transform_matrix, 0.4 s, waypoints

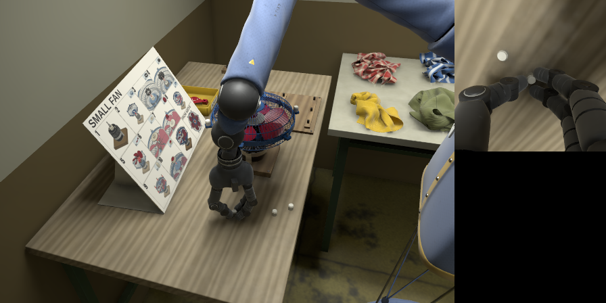R 619 141 12, -2 -1 -100, -81 -59 2, 4, tips 0 -15 175, 15 14 178, -15 9 176. Base. Camera 316 779 782, 34 -70 -62, -91 -41 -4
matrix: 0.586 -0.810 -0.017 0.619 -0.810 -0.586 -0.014 0.141 0.002 0.022 -1.000 0.012; gripper: 0.004; thumb: 0.000 -0.015 0.175; index: 0.015 0.014 0.178; middle: -0.015 0.009 0.176
base: 0.000 0.000 0.000

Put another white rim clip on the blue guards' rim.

matrix: 0.456 -0.889 -0.034 0.623 -0.890 -0.457 -0.005 0.124 -0.011 0.033 -0.999 0.082; gripper: 0.000; thumb: 0.000 -0.014 0.176; index: 0.015 0.009 0.177; middle: -0.015 0.011 0.177
